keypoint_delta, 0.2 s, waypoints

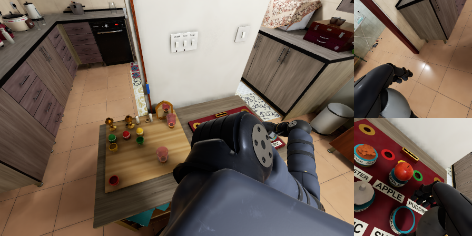R 436 633 446, 0 100 0, -28 0 96, 68, tips 15 5 124, 22 88 125, 4 88 126, -13 89 122, -27 89 109. L -469 429 -211, 0 100 0, 96 0 -29, 96, tips 15 12 123, 21 -106 124, 4 -106 125, -13 -107 122, -28 -104 102. Base. Head -61 47. Camera 726, 0 73 68, 100 0 0

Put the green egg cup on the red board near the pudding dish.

R500500500504500486496500514t500490500i501509501m502509500r500471487l502481499 L500500500 B500500500
